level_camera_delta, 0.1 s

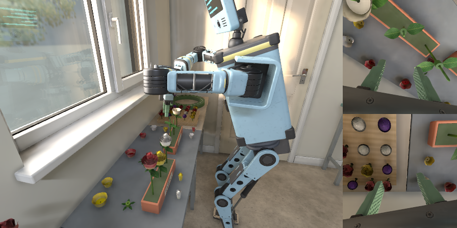R -11 403 1186, -12 99 1, -1 1 -100, 62. L -44 380 928, -12 99 -2, 21 1 -98, 53. Base. Camera 590, -1 39 92, 100 3 0

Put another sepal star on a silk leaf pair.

R463536480500494502500 L469514458500501497493 B500500500
